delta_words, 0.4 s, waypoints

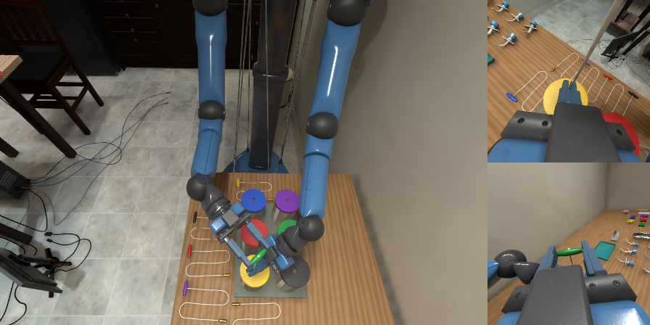R 37 577 139, 66 9 -75, -75 1 -66, 49. L 36 755 131, -69 61 -38, -49 0 87, 2. Camera 1748, 1 82 57, 100 -1 0

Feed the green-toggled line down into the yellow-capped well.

R down 2 tipaway 0 close 10 L down 4 tipaway 0 open 26
